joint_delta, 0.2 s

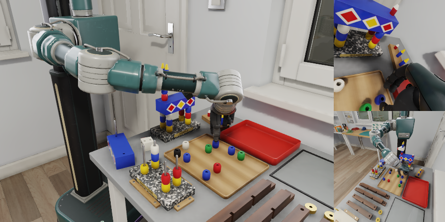R joints 86 15 -96 55 128 -75 -85, 590 39 54, 0 1 -100, -45 89 1, 26, tips 15 26 124, 24 68 125, 6 68 125, -10 40 66, -21 39 59. Torso joints 565. Camera 876 -627 457, -53 74 -41, 82 58 -1

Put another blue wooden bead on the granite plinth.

R485496502486494505490497t500502500i500498500m500498500r500500499l500500501
